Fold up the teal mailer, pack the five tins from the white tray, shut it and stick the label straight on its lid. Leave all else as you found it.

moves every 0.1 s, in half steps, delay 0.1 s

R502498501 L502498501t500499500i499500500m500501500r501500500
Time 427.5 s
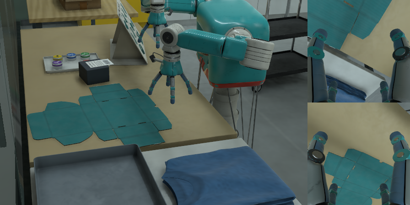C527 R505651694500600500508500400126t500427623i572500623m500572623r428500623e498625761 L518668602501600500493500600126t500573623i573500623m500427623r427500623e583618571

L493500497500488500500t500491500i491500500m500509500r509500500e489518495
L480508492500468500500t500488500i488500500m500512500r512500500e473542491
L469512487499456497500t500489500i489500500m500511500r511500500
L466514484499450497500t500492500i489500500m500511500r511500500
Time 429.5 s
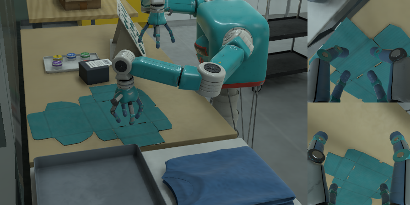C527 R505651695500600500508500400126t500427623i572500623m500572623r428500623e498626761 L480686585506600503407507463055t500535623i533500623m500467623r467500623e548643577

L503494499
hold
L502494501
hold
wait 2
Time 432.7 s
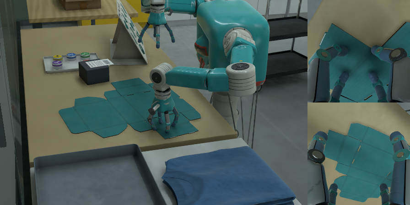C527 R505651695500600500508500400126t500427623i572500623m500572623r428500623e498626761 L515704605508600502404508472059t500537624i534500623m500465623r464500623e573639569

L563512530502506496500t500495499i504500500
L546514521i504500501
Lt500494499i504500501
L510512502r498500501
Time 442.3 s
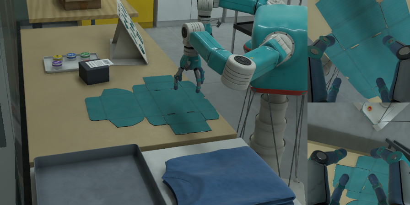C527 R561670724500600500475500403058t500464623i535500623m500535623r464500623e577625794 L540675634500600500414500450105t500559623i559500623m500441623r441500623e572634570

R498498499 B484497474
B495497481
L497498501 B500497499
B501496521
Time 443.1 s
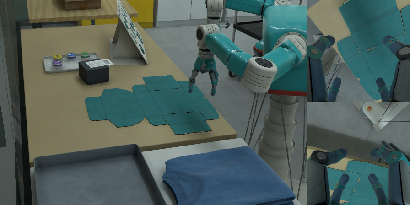C527 R568670717500600500481500402058t500464623i535500623m500535623r464500623e580625788 L552675626500600500417500445105t500559623i559500623m500441623r441500623e588634565

L503496499 B503502575
B502505574
B502507574
B502509569
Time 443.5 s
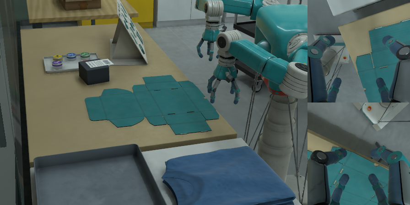C527 R565670700500600500502500400058t500464623i535500623m500535623r464500623e562625772 L570675608500600500430500428105t500559623i559500623m500441623r441500623e618634556

B502512559
B501514548
B500516534
B500517522
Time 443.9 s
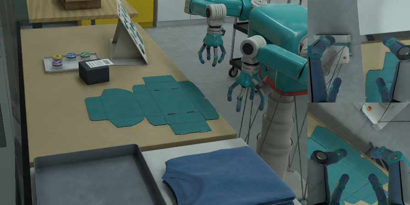C527 R565670685500600500520500402058t500464623i535500623m500535623r464500623e549625756 L587675595500600500445500416105t500559623i559500623m500441623r441500623e644634553

L500496500 B499518510
R502496501
hold
hold
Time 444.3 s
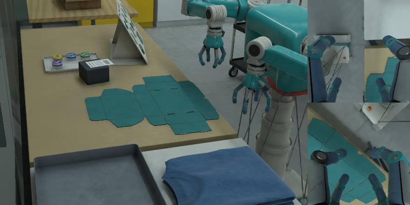C527 R565670682500600500524500403058t500464623i535500623m500535623r464500623e546625752 L590675593500600500448500414105t500559623i559500623m500441623r441500623e649634553

hold
hold
hold
Rt500499501i503500501m500502501r497500501 B500500500
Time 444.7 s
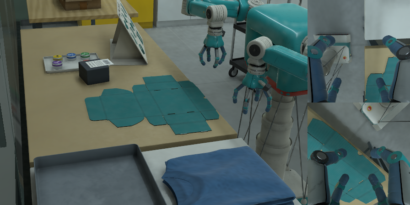C527 R566670682500600500524500403058t500464623i535500623m500535623r464500623e547625752 L591675593500600500448500414105t500559623i559500623m500441623r441500623e649634553

Rt500491503i517500502m500510503r488500502
Rt500479503i533500500m500523503r465500499
Rt500469500i545500493m500529500r453500492
Rt500473497i540500488m500527497r457500487
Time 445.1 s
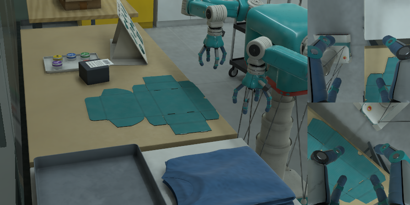C527 R565670682500600500524500403077t500455626i551500626m500545626r451500625e547625752 L591675593500600500448500414105t500559623i559500623m500441623r441500623e649634553

Ri529500485
Rt500493498r488500492
Ri507500494r492500494
Ri506500495r494500495
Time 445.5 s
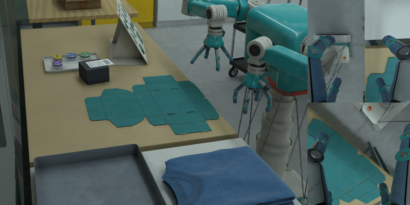C527 R566670682500600500524500403126t500428623i591500613m500571624r410500613e547625752 L591675593500600500448500414105t500559623i559500623m500441623r441500623e649634553

Ri505500496m500501500
R499498497497502501500
R495500491492508503500i502500498
R488500482489514506500
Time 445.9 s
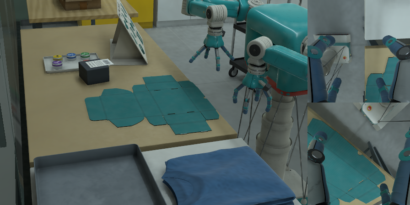C527 R565670682500600499524500403126t500427623i595500610m500573623r404500609e547625752 L591675593500600500448500414105t500559623i559500623m500441623r441500623e649634553

R483498474484518508500e500494506
R477498467477522510500i502500498e500496506
R472496463469526511500e499498513 L502498501
R466492456463530511500e497496514
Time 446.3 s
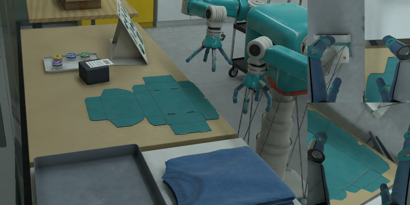C527 R561671676493599488512489401126t500427623i594500610m500573623r404500608e547625753 L591675593500600500448500414105t500559623i559500623m500441623r441500623e649634553

R462484450459530511500e498494516
R460478445452530511500e498500514 Le498502499
R459468442446530510500e497498518
R463460444441526506500e497498518
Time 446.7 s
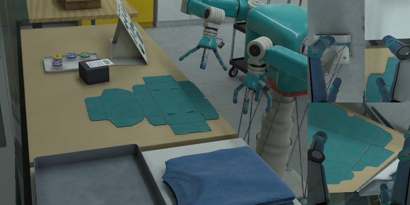C527 R553668665480590462492460409126t500427623i594500610m500573623r404500608e546624756 L591675593500600500448500414105t500559623i559500623m500441623r441500623e649634553

R469452444438520503500e497498523
R476442447435514500500e498498521
R489436452436506498500e498496525
R506432459436496493500e499496523
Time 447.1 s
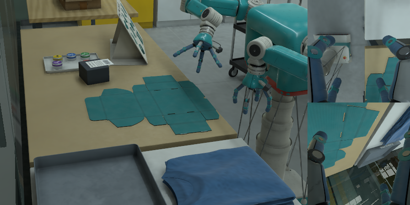C527 R545658652470565430480424438126t500427623i594500610m500573623r404500608e546624760 L591675593500600500448500414105t500559623i559500623m500441623r441500623e649634553

R522434468440484488500e499496528
R541436480446474484500e500496526
R555446492455466484500e500500526
R565450505463456489500e501500530
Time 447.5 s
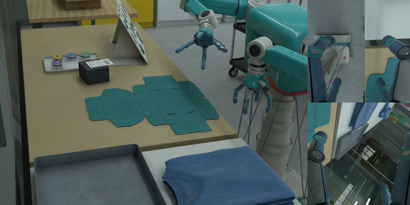C527 R550644644482531407476407473126t500427623i595500610m500573623r404500608e546622765 L591675593500600500448500414105t500559623i559500623m500441623r441500623e649634553

R563456519471450501500e501506530
R556458532477448514500
R551472545486448523500e502502538
R547498554498450527500e504500538
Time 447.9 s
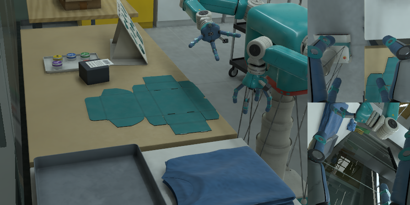C527 R563634648516510402482402487126t500427623i595500610m500573623r404500608e546623772 L591675593500600500448500414105t500559623i559500623m500441623r441500623e650633553

R539522563509454532500e505504536
R530540570519456534500e505502535
R515558575529462534500e506500533
R497568576536470534500e506504533
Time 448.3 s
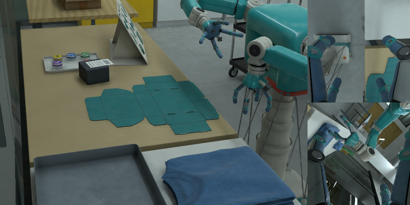C527 R572639661546521414509402481126t500427623i595500610m500573623r404500608e547623780 L591675593500600500448500414105t500559623i559500623m500441623r441500623e649634553

R483574579540478534500e506502526
R469576582544484535500e508498529
R457570584547490534500e507498525
R449564583547496532500e507500525
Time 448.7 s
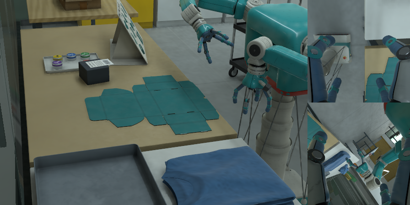C527 R568656679550556433537417458126t500427623i595500610m500573623r404500608e549623787 L591675593500600500448500414105t500559623i559500623m500441623r441500623e650634553

R443554581544502529500e507498520
R442544578543504528500e507498520
R444534574539508527500e507498520
R449528566534510523500e505498513
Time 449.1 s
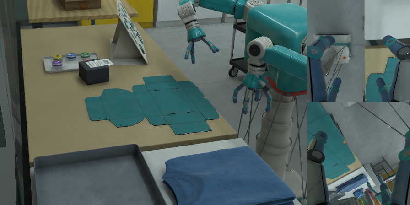C527 R556669697534584457553445435126t500427623i595500610m500573623r404500608e550623792 L591675593500600500448500414105t500559623i559500623m500441623r441500623e649634553

R455518557528510520500e505496513
R463512550526508517500e503500508
R471504540520508515500e503498508
R479502530513506510500e502502505
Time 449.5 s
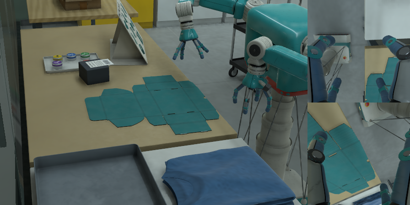C527 R545675710518595475555469422126t500427623i595500610m500573623r404500608e551623795 L591675593500600500448500414105t500559623i559500623m500441623r441500623e649634553

R489500517509504506500
R497500507
hold
hold
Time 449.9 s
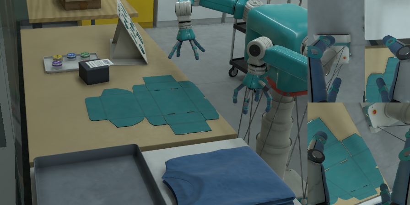C527 R542676715513597481553477418126t500427623i595500609m500573623r404500608e552623796 L591675593500600500448500414105t500559623i559500623m500441623r441500623e649634553

R503518499t500503500i501500499m500498500 L467500534e442520509
R503540499t500511500m500489500 L430504566e390526522
R499552502t500512500m500489500 L410506582e373512535
R499550502t500511499m500490499 L413506581e386496542
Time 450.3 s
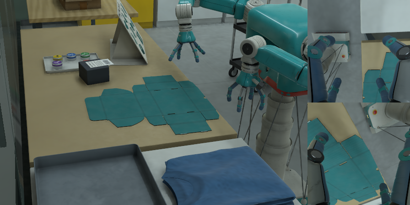C527 R542680715513597481553478418124t500431624i595500610m500569624r404500608e551625796 L583676600500600500448500414105t500559623i559500623m500441623r441500623e638637555

R504550500499500502500t500507499m500490499 L420504580e393498549
R503546499t500506500m500489500 L418504579e399506558
R500528500t500505500m500488500 L416506580e404494567
Rt500505500m500488500 L417504581e413486570
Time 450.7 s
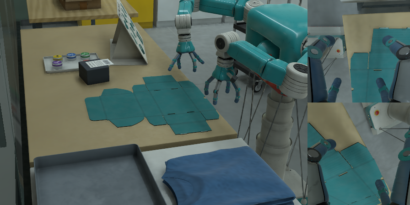C527 R542692715512597481553478419098t500444623i595500610m500555623r404500608e551631795 L565678617500600500449500414105t500559623i559500623m500441623r441500623e614638566

Rt500506500m500488497 L420504580501498503500
Rt500508500m500488493 L418508579
Rt500508500m500488489 L418508579
Rt500508499m500488491 L421510576500500500500
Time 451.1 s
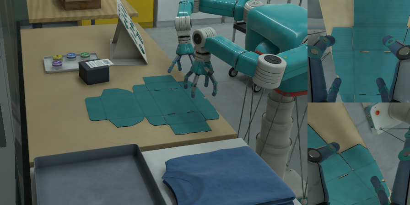C527 R542693715512597481553478419075t500451623i595500610m500540620r404500608e551632795 L546680634500600500449500414105t500559623i559500623m500441623r441500623e596636583

Rt500508496m500494495 L432524567
R502498501t500510492m500496498 L447536552
Rt500512490m500497499 L472526527
Rt500511493m500499499 L493508508
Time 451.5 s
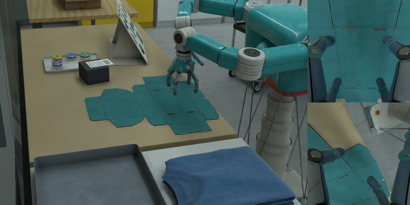C527 R542693715512597481553478418054t500462619i595500610m500529612r404500608e551632795 L531685648501600500449500414105t500559623i559500623m500441623r441500623e585638601

Rt500506499i501500499m500493497r501500501 L502498501
Rt500495503m500499500r499500500
Rt500498499
Rt500501497i502500498
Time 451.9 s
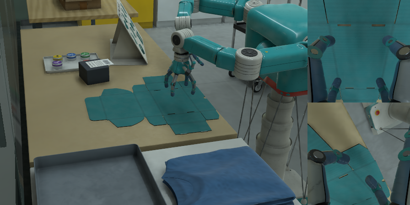C527 R542693715512597481553478419041t500470614i594500610m500525610r404500608e551632796 L530687649500600500449500414105t500559623i559500623m500441623r441500623e584639603

Rt500505496
L503502499
Rt500503498i501500499m500492496r501500500 L501528498
Rt500501500i503500497m500499500r499500499 L500556496500502500500
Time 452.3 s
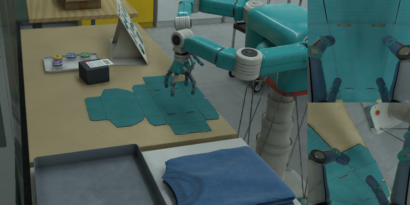C527 R542693715512597481553478418041t500472611i594500611m500527611r405500609e551632796 L530687649500600500449500414105t500559623i559500623m500441623r441500623e584639602

Rm500501501r498500498 L498566495
Rm500504502r498500498 L500558496500502500500
Rr497500497 L501544498
L503530499
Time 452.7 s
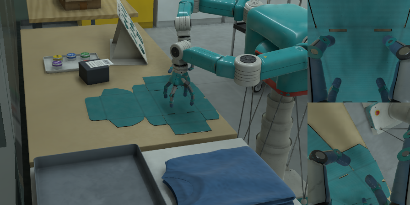C527 R542693715512597481553478418039t500473611i594500611m500525611r406500611e551632796 L529700648500600500448500414105t500559623i559500623m500441623r441500623e585645602

L502524501
L502522501
L502516501
hold
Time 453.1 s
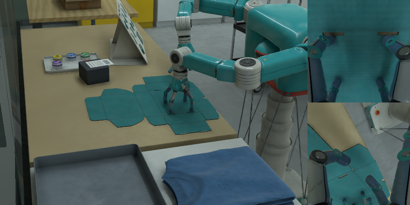C527 R542693715512597481553478419040t500473611i594500611m500527611r406500611e551632796 L529705648500600501448501415106t500559623i560500623m500440623r441500623e585648603

hold
Lr499500500
L503518499
L503524499
L503528499i499500501
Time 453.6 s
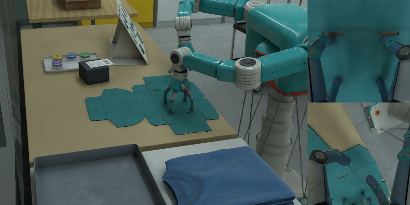C527 R542693715512597481553478419040t500473611i594500611m500527611r406500611e551632795 L529705648500600501448501415106t500559623i560500623m500440623r441500623e585648603

L503530499
hold
Lr498500501
Lm500501501
R498504499
R502538496 Li498500502
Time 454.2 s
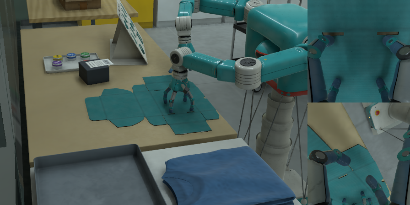C527 R542693715512597481553478419040t500473611i594500611m500527611r406500611e551632795 L529705648500600501448501415106t500559623i560500622m500440623r441500623e585648603

R504570495500502500500
R502562496
R500532496 Lm500501501
R499514497 Lr497500500
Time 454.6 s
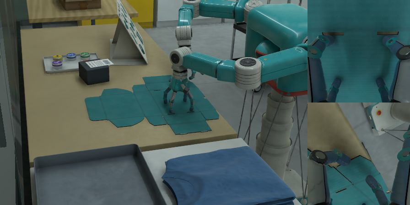C527 R543705714512597481553478418040t500473611i594500611m500527611r406500611e550638794 L529705648500600501448501415106t500560623i560500623m500440623r441500623e585648603

R498510499
hold
L503530499497500501500i497500502
hold
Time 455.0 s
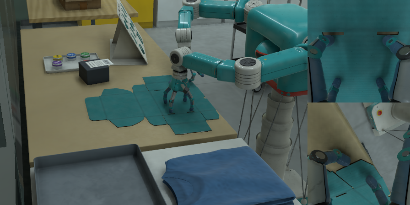C527 R543707714512597481553478418040t500473611i594500611m500527611r406500611e550639794 L529705648500600501448501415106t500560623i560500623m500440623r441500623e585648603

Lr496500500
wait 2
R496498498
R494498498
hold
Li496500501r495500500
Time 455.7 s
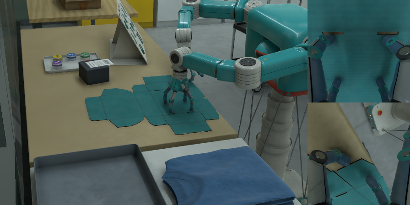C527 R543707714512597481553478418040t500473611i594500611m500527611r406500611e550639794 L529705648500600501448501415106t500560623i560500623m500440623r441500623e585648603

hold
hold
R498504499
R498508499
hold
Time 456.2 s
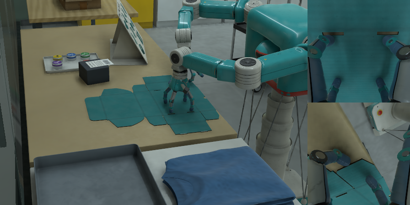C527 R543707714511597481553478418040t500474611i594500611m500527611r406500611e550640794 L529705648500600501448501415106t500560623i560500623m500440623r441500623e585648603

Lr494500500
hold
Rt500499501
Lr494500499
R500502494t500499502 Li495500502
R502500486
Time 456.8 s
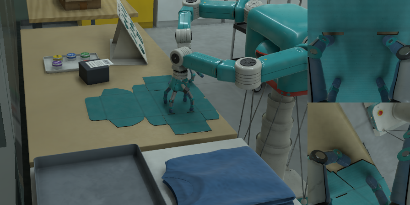C527 R543707714511598481553478418040t500474610i594500611m500527611r406500611e550640794 L529705648500600501448501415106t500560623i560500623m500440623r441500624e585648603

R503502482
R503502482 Lm500502500
R503502486
hold
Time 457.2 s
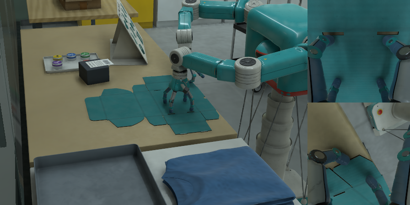C527 R543707711511598482553479418042t500471611i594500611m500527611r406500611e549640791 L529705648501600501448501415106t500560623i560500623m500440623r439500623e585648603

Rt500503501
Rt500504501 L503530499m500502501r497500500
Rt500505500 Li494500501
Lr498500500
R499504491495498496500t500506500
R499496491487498490500
